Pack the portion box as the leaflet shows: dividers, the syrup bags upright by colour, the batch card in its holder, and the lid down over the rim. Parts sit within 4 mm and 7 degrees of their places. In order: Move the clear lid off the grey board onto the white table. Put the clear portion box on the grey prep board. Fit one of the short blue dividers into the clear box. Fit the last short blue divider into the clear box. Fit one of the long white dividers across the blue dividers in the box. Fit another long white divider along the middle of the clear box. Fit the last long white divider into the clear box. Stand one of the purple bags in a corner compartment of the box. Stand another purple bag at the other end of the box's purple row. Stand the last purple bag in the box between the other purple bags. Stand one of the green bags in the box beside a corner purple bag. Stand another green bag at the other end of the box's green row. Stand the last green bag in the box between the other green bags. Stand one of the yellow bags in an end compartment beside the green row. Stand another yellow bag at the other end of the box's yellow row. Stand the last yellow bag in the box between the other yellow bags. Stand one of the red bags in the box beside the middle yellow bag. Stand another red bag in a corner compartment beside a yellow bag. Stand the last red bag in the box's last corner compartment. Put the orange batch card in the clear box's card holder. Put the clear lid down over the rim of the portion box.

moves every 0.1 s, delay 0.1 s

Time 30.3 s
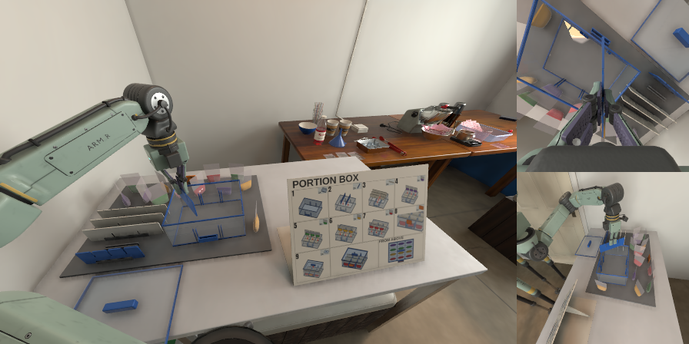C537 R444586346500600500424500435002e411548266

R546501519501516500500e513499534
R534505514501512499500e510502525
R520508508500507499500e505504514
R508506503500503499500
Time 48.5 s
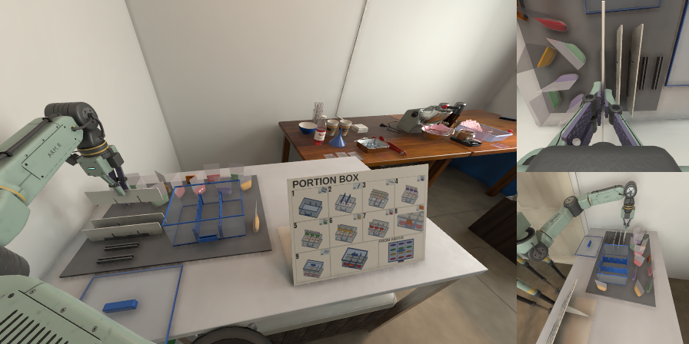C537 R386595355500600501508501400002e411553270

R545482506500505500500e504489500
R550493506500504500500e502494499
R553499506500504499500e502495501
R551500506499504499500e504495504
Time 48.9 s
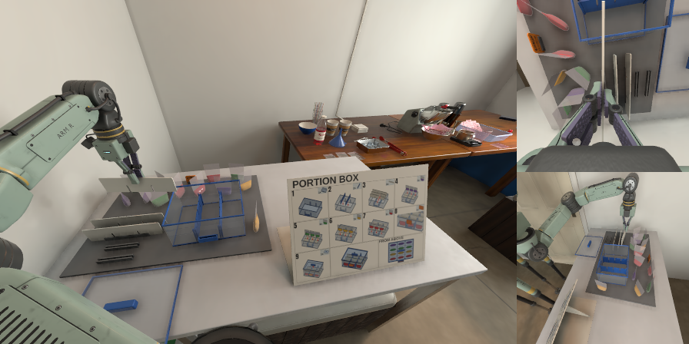C537 R404586357499600500502501400002e413547270

R552501507499504499500e505496508
R553501507500504499500e505496510
R552500506500504499500e506496511
R552500506500504499500e507496513
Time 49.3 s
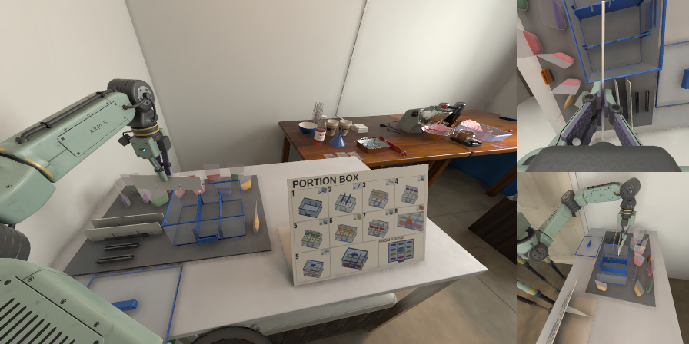C537 R426586360499600500496500400002e415545273

R552500506500503500500e509496516
R547501506500503500500e509496516
R536505504e506499513
R521508502500502499500e502502507
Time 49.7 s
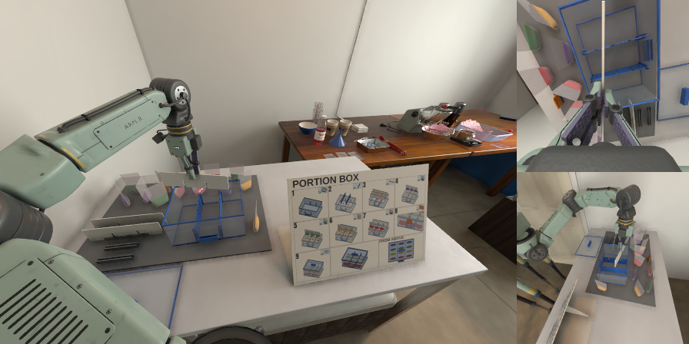C537 R447586362499600500490500400002e418543279

R509507501
hold
hold
hold
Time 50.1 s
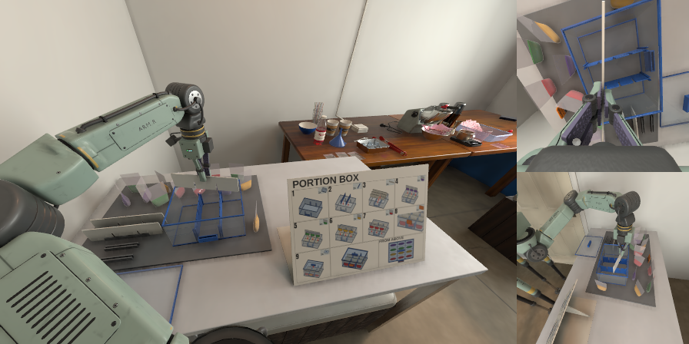C537 R453588363500600500489500401002e419544281

R499509500500499500500
R499517500499497499500
R499518500499492499500
R500515500500486500500e499501498
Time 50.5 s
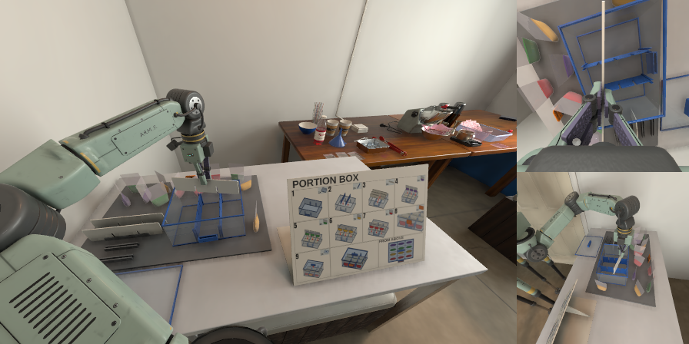C537 R453593363501600499492499400002e418546281

R500515500501482500500e499498497
R500517500500482500500
R500526500500489500500
R500533500
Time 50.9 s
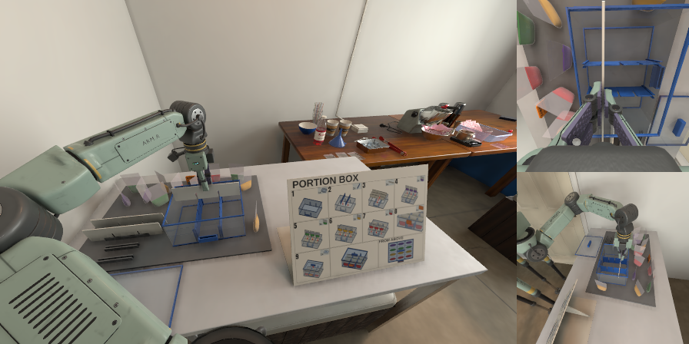C537 R453600363501600499516499401002e417547280

R500530499e495512500
R500521500e498506500
R500517500
R500518500
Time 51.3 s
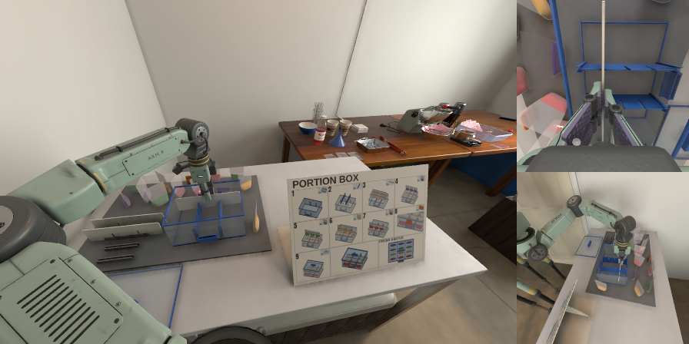C537 R453611363501600499517499401002e416551281

R500516500
R501512500
R501506500
hold
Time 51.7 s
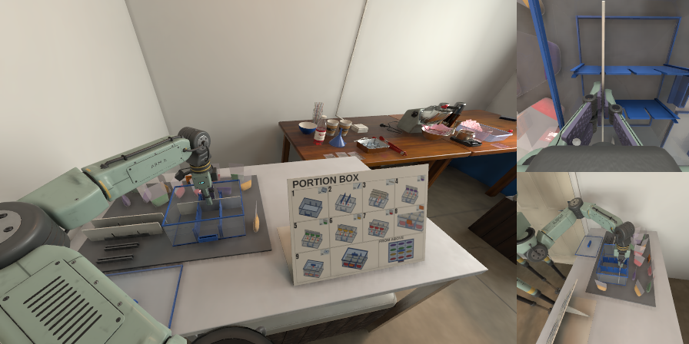C537 R453617363500600500517500401002e415555281

hold
R500501499500500500510
hold
hold
hold
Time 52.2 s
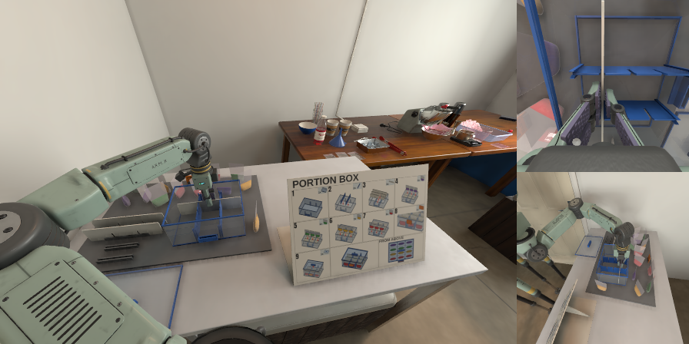C537 R453618363500600500517500401011e414555281

hold
R500493501
R500482501e503490499
R499467500e505483498
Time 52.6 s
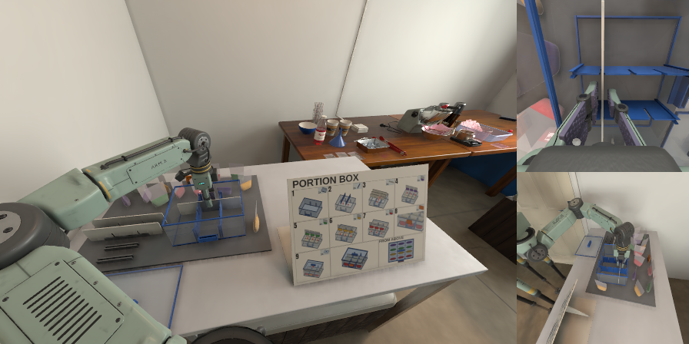C537 R453617363501600500517500401016e415555281

R497455499500500500504e506479496
R483458495e502484490
R465474490e495493481
R450489487500501500500e490501475
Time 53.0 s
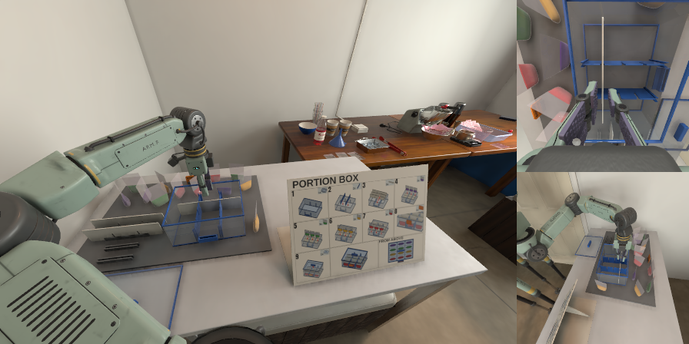C537 R450601362500600500517500401020e416547279

R446497486e489504475
R444500485e490506476
R446500485e492505480
R445500484500501501500e493505481
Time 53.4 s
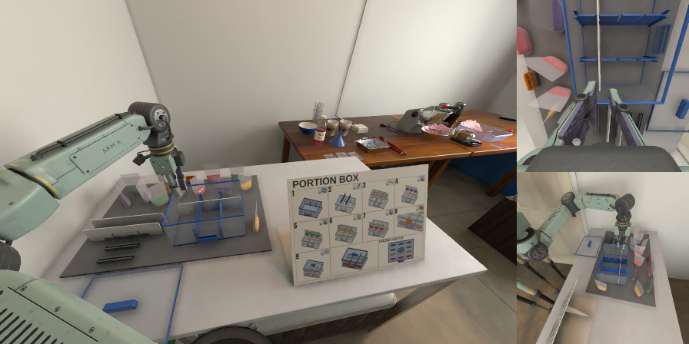C537 R429598356501600500516500401020e412548268

R445500485e494505484
R444501484e494507486
R445502485500501500500e495507490
R450511486e495509492
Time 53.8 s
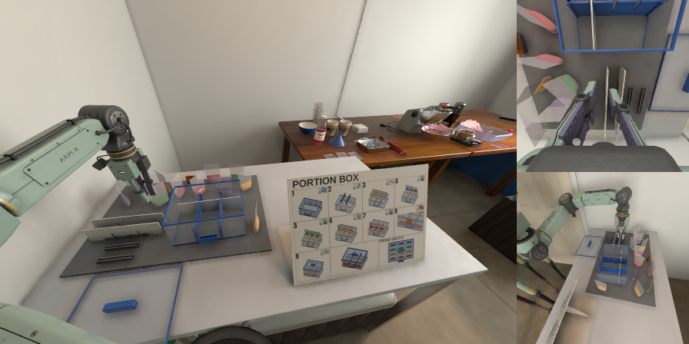C537 R405598350501600500515500401020e409551261

R457523488e494515493
R472528492e494516495
R486527497e496512497
R496518500
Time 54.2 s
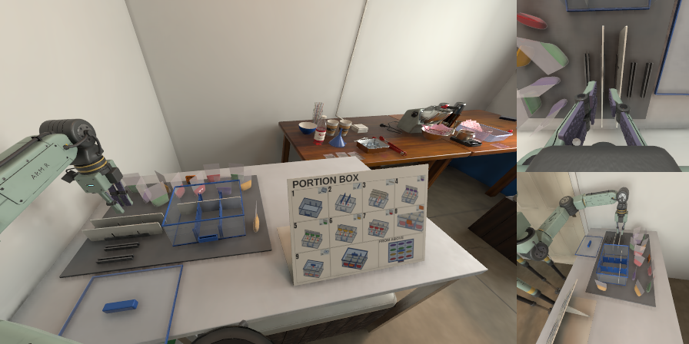C537 R387606345501600500514500401020e407557257

R500508500
R500501500500500501500
hold
hold
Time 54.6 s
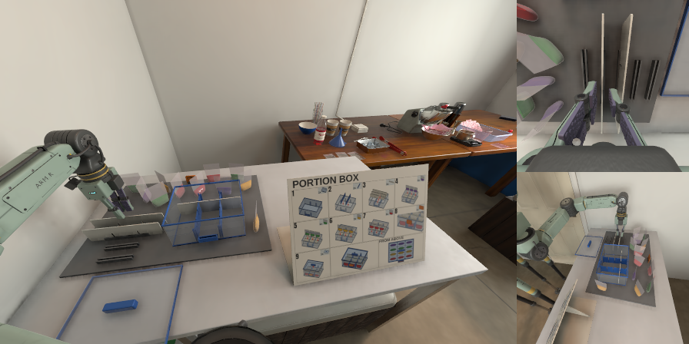C537 R386610345500600500514500401020e406559257

R501506500
R501514500
R500519501
R500519501500501500500
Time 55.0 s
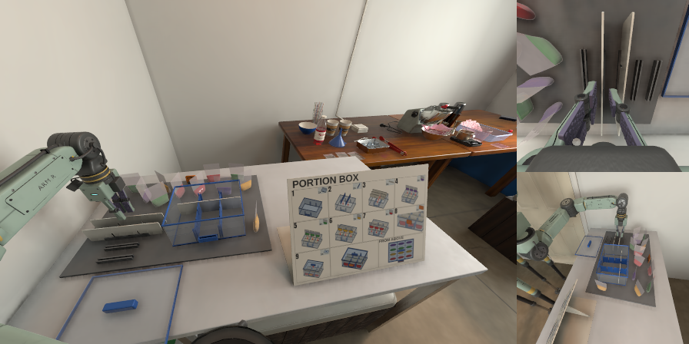C537 R386613345500600500514500401020e406560257

R500514501
R500506500
hold
R500500499500500500480
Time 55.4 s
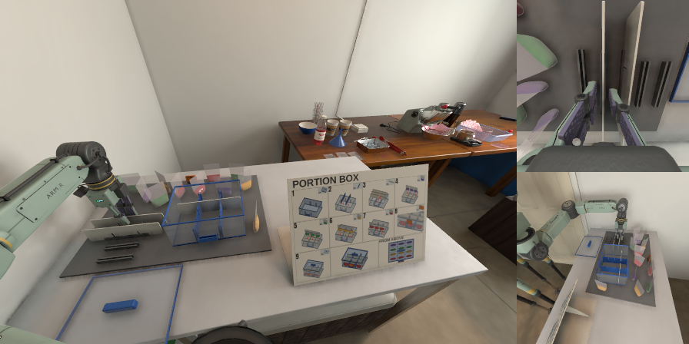C537 R386619345500600500513500401020e405563257

R500500500
hold
hold
hold
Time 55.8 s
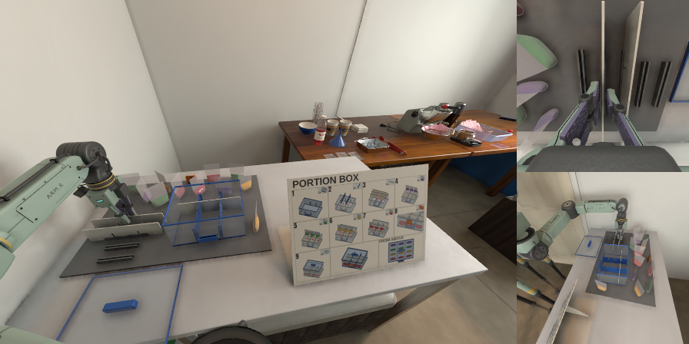C537 R386619345500600500513500401008e405563257

hold
hold
hold
R500491500
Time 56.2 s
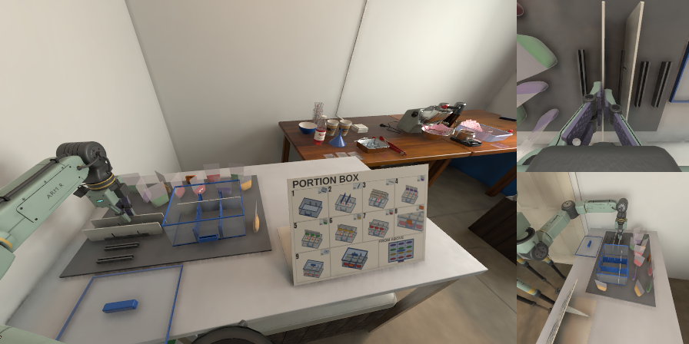C537 R386619345500600500513500401002e405563257

R500480500e503487501
R500465500500501500500e505480503
R501454500500503500500e507477503
R504448500500504500500e508476505
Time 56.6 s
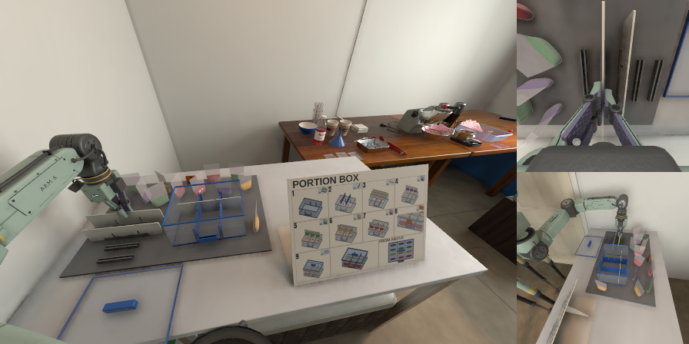C537 R386611345500600500512500401002e406559257

R508450501499504500500e509477507
R521457503499504500500e509478506
R535468504500505500500
R545483505500505500500
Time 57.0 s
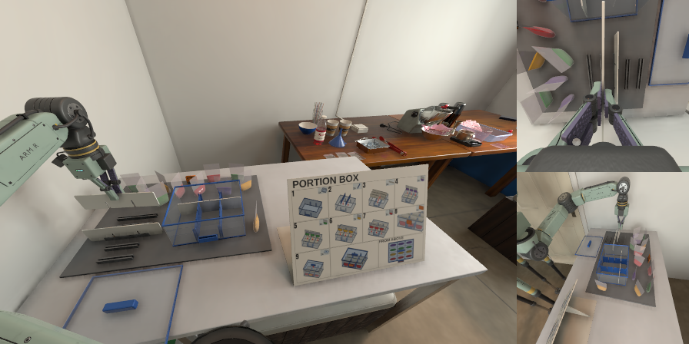C537 R391590345500600500507500400002e410549259

R550493506500504500500e503493501
R553500506500503500500e503494503
R552501506500503499500e504494505
R553500506500504499500e504495509
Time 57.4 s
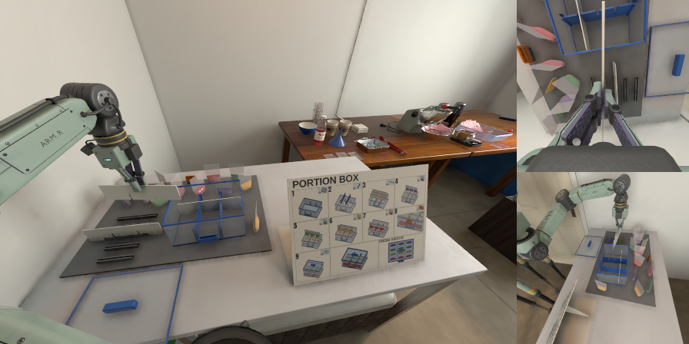C537 R411586348499600500500500400002e411545260

R553500506500504499500e505494512
R553501506500504499500e506494514
R553500506500504499500e507494516
R551500506500504499500e505502521
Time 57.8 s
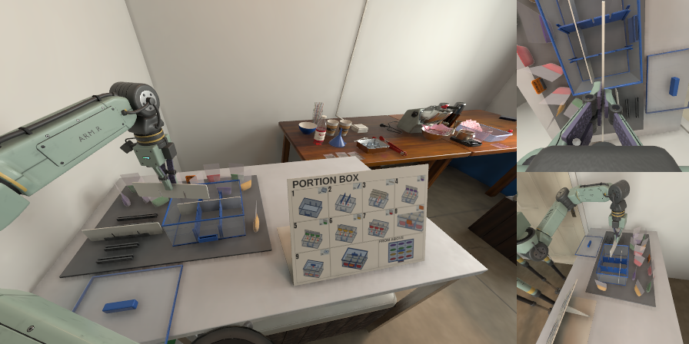C537 R434586350499600500495500400002e413542264

R548501506500503499500e503509524
R536506504500502499500e502509519
R521508502e501506511
R508506501500501500500e500503504
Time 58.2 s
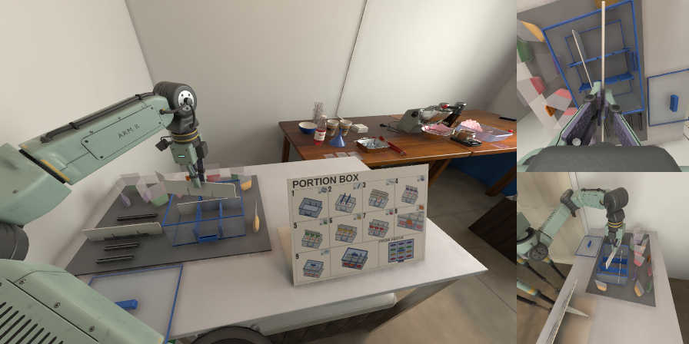C537 R453587352499600500490500400002e415544272

R502503501
hold
hold
R499508500500500499500
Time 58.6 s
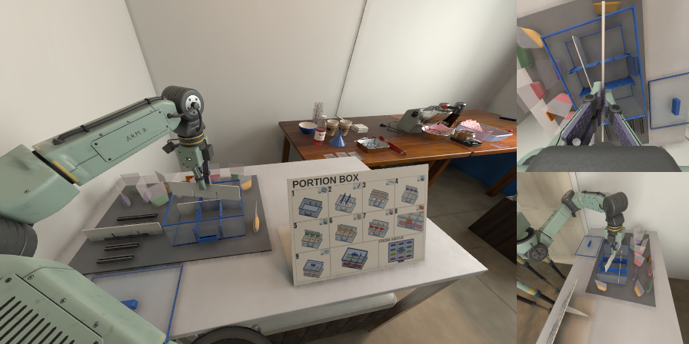C537 R455588353500600500489500401002e415545274

R498516500499498499500
R498519500499492499500
R500516500500486500500
R500514499501482500500e499499496
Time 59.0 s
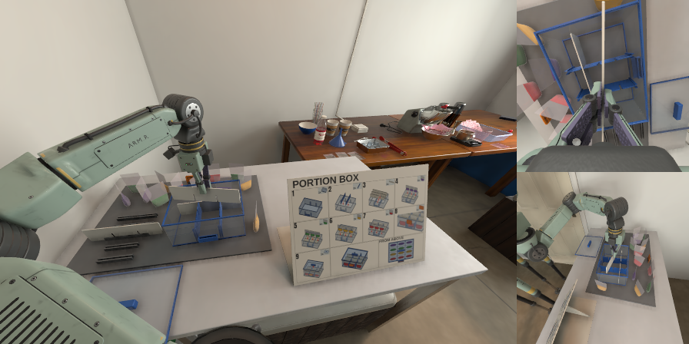C537 R455594353501600499494499400002e414548274

R500516499500482500500e499498496
R500525500500489500500e497505498
R500533500e495512500
R500530500e495513500
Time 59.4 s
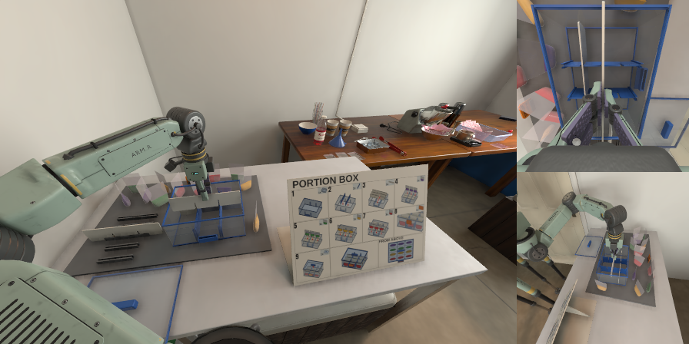C537 R455602353501600499517499401002e413548273

R500521500e497510501
R501517500e498508501
R501518500e497508500
R500516500e498507501
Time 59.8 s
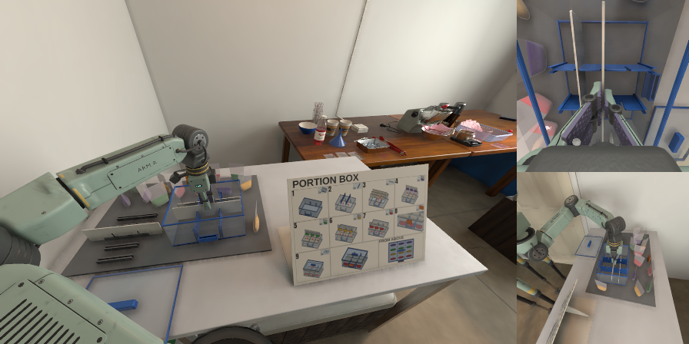C537 R455612353501600500517499401002e412553273

R500512500
R500507500
hold
hold
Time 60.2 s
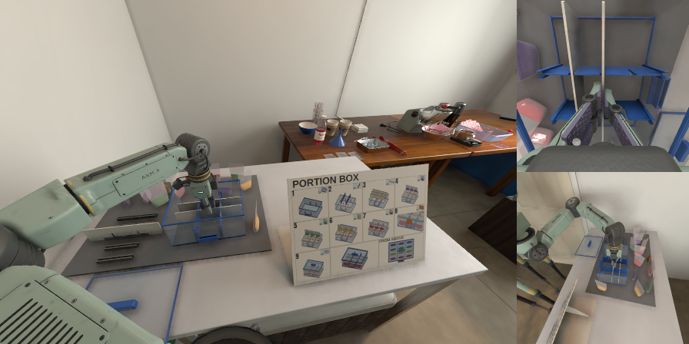C537 R455618353501600500517500401002e411555273

R500501499500500500510
hold
hold
hold
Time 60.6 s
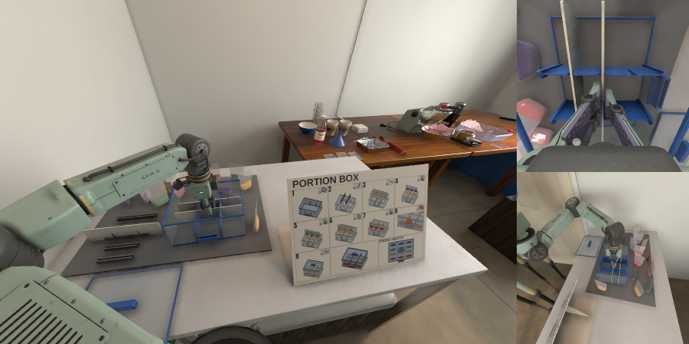C537 R455618352500600500517500401008e411555273

hold
hold
R500494501
R500484501
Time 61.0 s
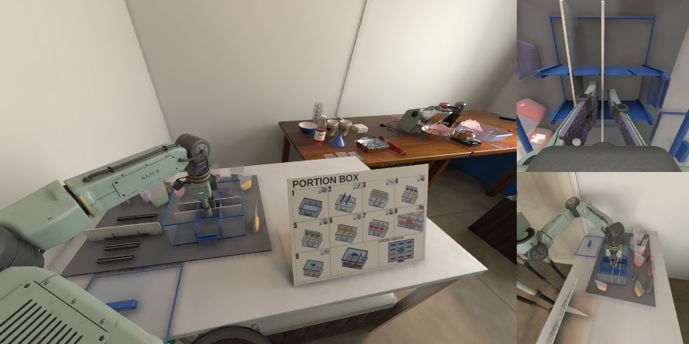C537 R455618352501600500517500401016e411555273

R499470500e504486498
R498456499e506479496
R487457496500500500504e503482490
R468470492500501500500e497492481
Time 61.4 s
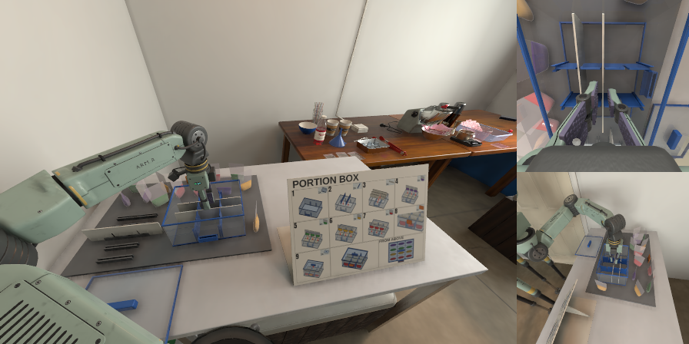C537 R455606352501600500517500401016e413550272

R452486488e492501474
R446496486e491506472
R444499485499501500500e492507473
R444500485e493508476
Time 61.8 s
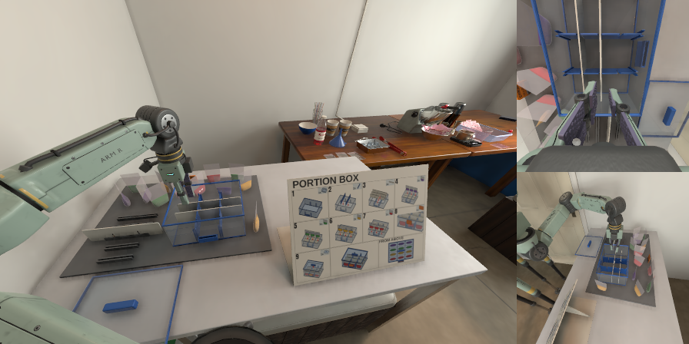C537 R438598348501600500516500401020e410549262

R444500485500501501500e494507478
R445501486e495506481
R445501486e496507484
R445501486e497506487
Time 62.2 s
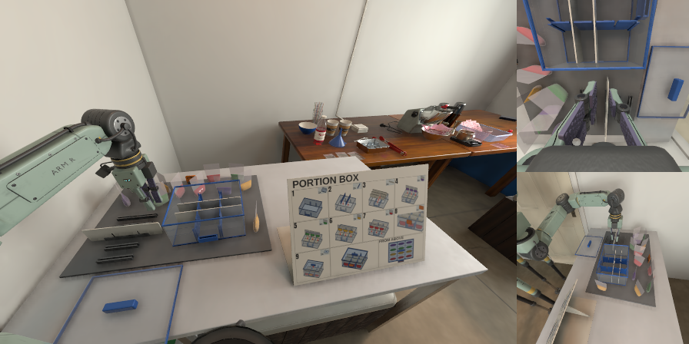C537 R414598342501600500514500401020e407552253

R448508486500501501500e497508489
R454521487e496512491
R468529492
R482528496
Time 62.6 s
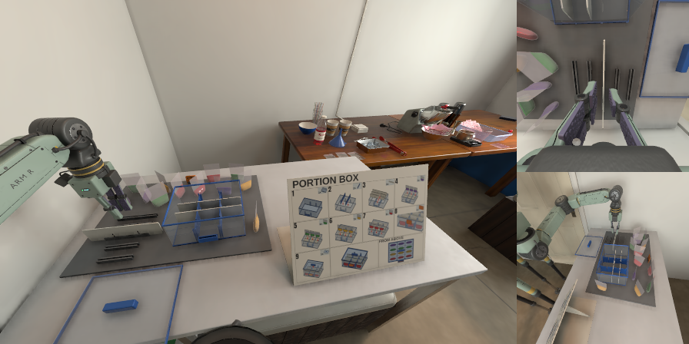C537 R392602336501600500514500401020e406556248

R495519499
R500509500
hold
R500500500
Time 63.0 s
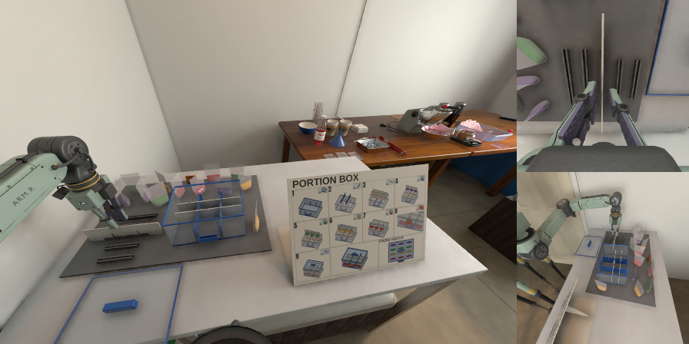C537 R387610335500600500514500401020e405561247

R500500500
R500505500
R500513501
R500518501
R500520501500501500500e499506498
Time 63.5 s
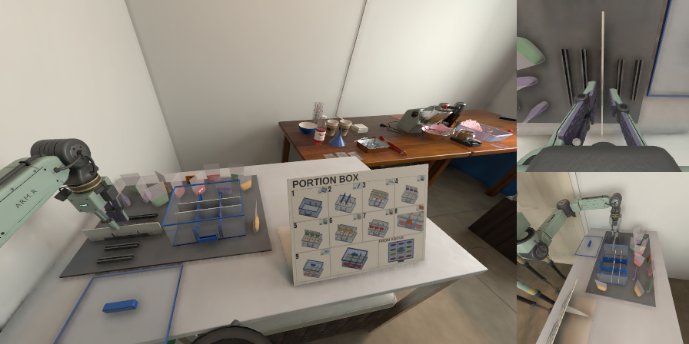C537 R387613335500600500514500401020e404563247

R500515500e499505498
Re499504500
R501501500
hold
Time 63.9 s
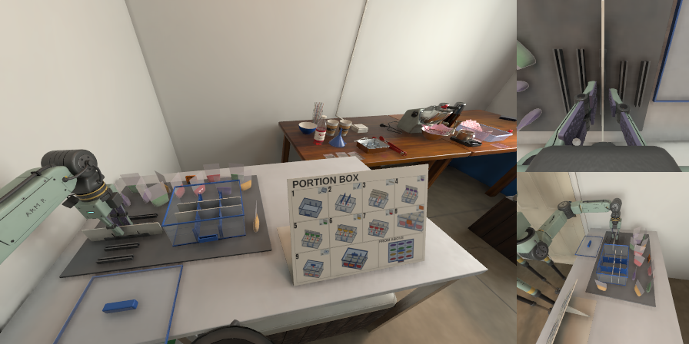C537 R387619335500600500513500401020e404565247

R500500500500500500480
hold
hold
hold
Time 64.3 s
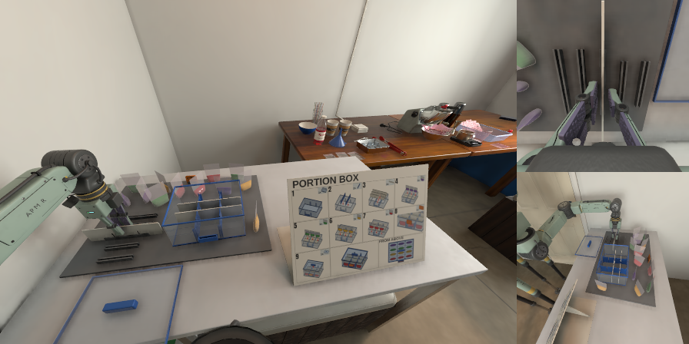C537 R388619335500600500513500401015e404565246

hold
hold
hold
hold
